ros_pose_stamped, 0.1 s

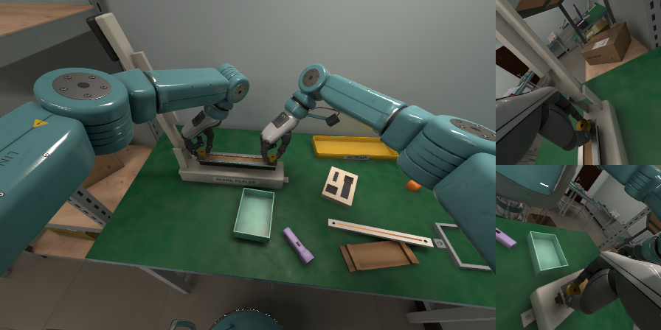R 549 -49 110, 0 0 -100, -43 90 0, 10, tips 16 29 124, 16 65 125, 6 45 62. L 560 166 111, 0 0 -100, 44 -90 0, 10, tips 15 -29 124, 15 -64 125, 7 -44 63. Base. Camera 157 4 512, 66 3 -75, 5 -100 0
right_pose: {position: {x: 0.5494, y: -0.0495, z: 0.1098}, orientation: {x: 0.222, y: -0.975, z: -0.002, w: 0.001}}
right_gripper: {position: 0.0102}
right_thumb: {thumb_x: 0.0162, thumb_y: 0.0294, thumb_z: 0.1243}
right_index: {index_x: 0.0161, index_y: 0.0646, index_z: 0.1252}
right_middle: {middle_x: 0.0065, middle_y: 0.0446, middle_z: 0.0625}
left_pose: {position: {x: 0.5604, y: 0.1664, z: 0.1105}, orientation: {x: 0.974, y: 0.225, z: -0.002, w: 0.002}}
left_gripper: {position: 0.0103}
left_thumb: {thumb_x: 0.0147, thumb_y: -0.0290, thumb_z: 0.1238}
left_index: {index_x: 0.0150, index_y: -0.0642, index_z: 0.1253}
left_middle: {middle_x: 0.0069, middle_y: -0.0444, middle_z: 0.0626}
base: {forward: 0.0000, left: 0.0000, turn_left: 0.000}

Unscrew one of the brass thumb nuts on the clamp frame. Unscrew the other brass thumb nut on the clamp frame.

right_pose: {position: {x: 0.5498, y: -0.0497, z: 0.1097}, orientation: {x: 0.326, y: -0.945, z: 0.004, w: -0.002}}
right_gripper: {position: 0.0000}
right_thumb: {thumb_x: 0.0174, thumb_y: 0.0484, thumb_z: 0.1182}
right_index: {index_x: 0.0184, index_y: 0.0472, index_z: 0.1192}
right_middle: {middle_x: 0.0065, middle_y: 0.0446, middle_z: 0.0624}
left_pose: {position: {x: 0.5602, y: 0.1666, z: 0.1105}, orientation: {x: 0.944, y: 0.330, z: -0.002, w: 0.002}}
left_gripper: {position: 0.0000}
left_thumb: {thumb_x: 0.0166, thumb_y: -0.0475, thumb_z: 0.1179}
left_index: {index_x: 0.0182, index_y: -0.0442, index_z: 0.1184}
left_middle: {middle_x: 0.0069, middle_y: -0.0444, middle_z: 0.0625}
base: {forward: -0.0001, left: 0.0000, turn_left: 0.000}
